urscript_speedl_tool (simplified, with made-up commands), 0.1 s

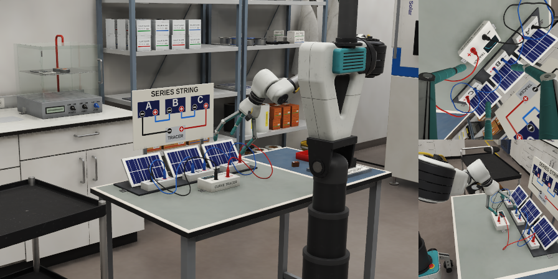R 87 511 2280, -43 84 33, -70 -54 47, 119, tips 0 -65 200, 58 33 199, -57 33 199. Base. Camera 687, 0 22 98, 100 -1 0

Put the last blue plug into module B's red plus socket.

speedl(in_tool([0.013, -0.106, -0.197, 0.20, 0.02, 0.00]), a=5)
rq_move(82)
set_thumb([0.000, 0.000, 0.000])
set_index([0.000, 0.000, 0.000])
set_middle([0.000, 0.000, 0.000])
set_base([0.000, 0.000, 0.00])
